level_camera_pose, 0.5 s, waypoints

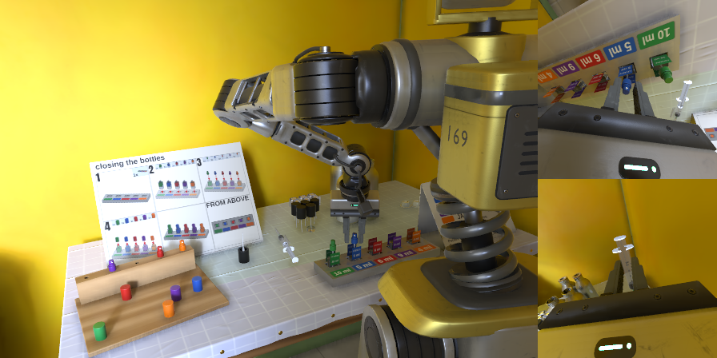R 535 248 1137, -11 2 99, 99 0 11, 15. L 188 462 910, 4 99 15, -99 1 16, 22. Base. Camera 1293, -1 31 95, 100 4 0
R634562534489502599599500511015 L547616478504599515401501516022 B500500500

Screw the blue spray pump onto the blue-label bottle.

R634562534489502599599500511000 L547616477497600503444500417022
